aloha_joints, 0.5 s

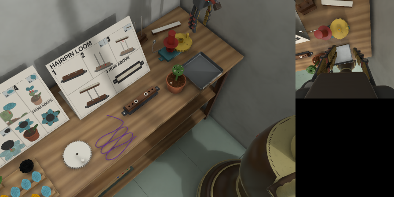R joints -2 35 16 71 0 58 0, 734 26 212, -1 0 -100, 4 -100 0, 60. Torso joints 261. Base. Camera 45 669 1145, 42 -23 -87, -47 -88 1
[-0.036, 0.615, 0.283, 1.241, 0.000, 1.005, 0.000, 0.46, 0.261, 0.000, 0.000, 0.000]

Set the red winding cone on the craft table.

[-0.035, 0.620, 0.282, 1.237, 0.000, 1.008, -0.001, 0.46, 0.261, 0.041, 0.069, 0.002]
